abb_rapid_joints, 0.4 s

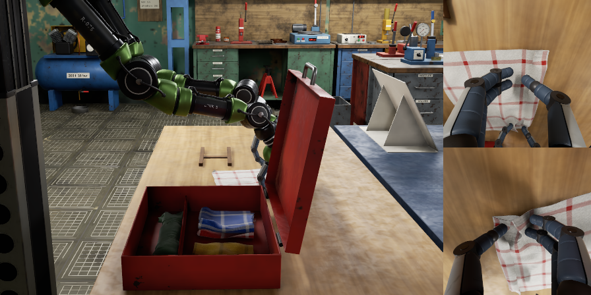R joints -14 31 46 -15 -38 -157, 687 -83 16, 0 0 -100, -100 0 0, 32, tips 0 -25 142, 12 29 145, -12 20 144. L joints -11 24 63 -9 -47 -165, 671 120 47, 0 0 -100, 100 -1 0, 14, tips 0 16 145, 12 -15 147, -12 -15 146. Torso joints 766. Base. Camera 527 -1522 545, 0 96 -27, 100 0 0
T_ROB_R: MoveAbsJ [-14.5,31.1,45.6,-15.0,-38.4,-156.8], vmax, fine, tool0;
T_ROB_R: g_MoveTo 31.9;
T_ROB_R: Set_thumb [0.0,-24.7,142.4];
T_ROB_R: Set_index [11.5,28.8,144.8];
T_ROB_R: Set_middle [-11.5,19.8,144.0];
T_ROB_L: MoveAbsJ [-11.0,23.9,62.5,-9.2,-46.9,-165.4], vmax, fine, tool0;
T_ROB_L: g_MoveTo 13.8;
T_ROB_L: Set_thumb [0.0,16.0,145.3];
T_ROB_L: Set_index [11.5,-14.8,146.6];
T_ROB_L: Set_middle [-11.5,-15.0,146.5];
Set_torso [765.8];
Set_base [0.0,0.0,0.0];

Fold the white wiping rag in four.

T_ROB_R: MoveAbsJ [-14.3,33.1,42.0,-15.4,-36.9,-156.5], vmax, fine, tool0;
T_ROB_R: g_MoveTo 27.8;
T_ROB_R: Set_thumb [0.0,-23.7,144.4];
T_ROB_R: Set_index [11.5,24.8,145.8];
T_ROB_R: Set_middle [-11.5,16.8,145.0];
T_ROB_L: MoveAbsJ [-11.0,24.0,62.3,-9.2,-46.9,-165.4], vmax, fine, tool0;
T_ROB_L: g_MoveTo 14.2;
T_ROB_L: Set_thumb [0.0,16.5,145.2];
T_ROB_L: Set_index [11.5,-14.9,146.8];
T_ROB_L: Set_middle [-11.5,-14.9,146.4];
Set_base [0.0,0.1,0.0];
